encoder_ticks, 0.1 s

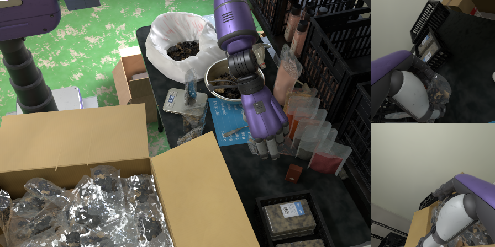R joints 34 14 -18 134 -142 69 -80, 687 -14 1224, 15 99 -6, 98 -16 -14, 168, tips 26 -18 216, 37 182 218, 7 183 219, -22 184 213, -49 181 180. L joints -31 106 13 90 -107 32 -161, 755 897 886, 2 29 -96, -100 1 -2, 66, tips 27 -32 218, 41 -124 219, 12 -124 219, -17 -71 114, -37 -69 103. Torso joints 413. Camera 1552 389 2194, -59 15 -79, 25 97 0
2439,2212,1839,3577,430,2832,1132,168,26,-18,216,37,182,218,7,183,219,-22,184,213,-49,181,180,1698,3254,2196,3076,833,2415,219,66,27,-32,218,41,-124,219,12,-124,219,-17,-71,114,-37,-69,103,413

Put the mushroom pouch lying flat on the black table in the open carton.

2439,2212,1839,3577,431,2832,1132,168,26,-18,216,37,182,218,7,183,219,-22,184,213,-49,181,180,1705,3253,2193,3082,827,2419,220,63,27,-34,218,41,-124,219,12,-123,219,-17,-71,113,-37,-69,102,413
